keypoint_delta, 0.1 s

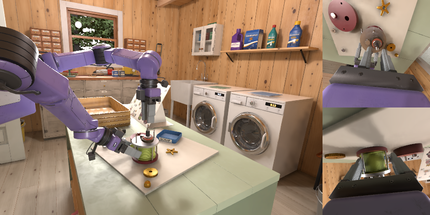R -102 342 681, 70 56 44, -53 0 85, 80. L -44 210 683, 0 100 0, 58 0 -81, 29. Base. Camera 394, 1 23 97, 100 -4 0

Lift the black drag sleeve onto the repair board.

R500500500495500508505500492 L501510500500500500500500500 B500500500
